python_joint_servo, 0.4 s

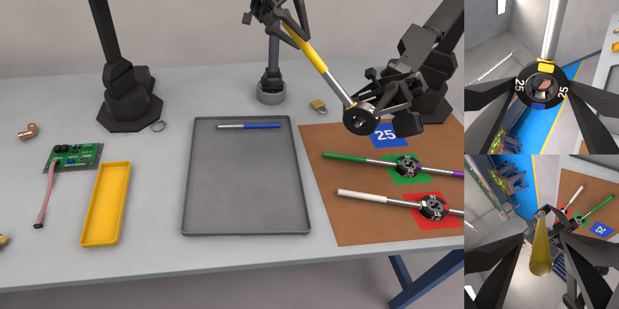R joints 62 5 69 -12 52 -43, 338 -9 386, 52 64 -58, -72 -4 -69, 47. L joints 47 1 121 10 -34 125, 430 103 278, 75 -66 4, -43 -53 -73, 59. Camera 839 -132 647, -67 -1 -75, 2 100 -2
right.servo_j([1.090, 0.089, 1.204, -0.209, 0.912, -0.756])
right.gripper.move(0.047)
left.servo_j([0.818, 0.010, 2.112, 0.166, -0.594, 2.180])
left.gripper.move(0.059)

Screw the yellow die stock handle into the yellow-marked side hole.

right.servo_j([1.091, 0.089, 1.204, -0.197, 0.924, -1.617])
left.gripper.move(0.049)
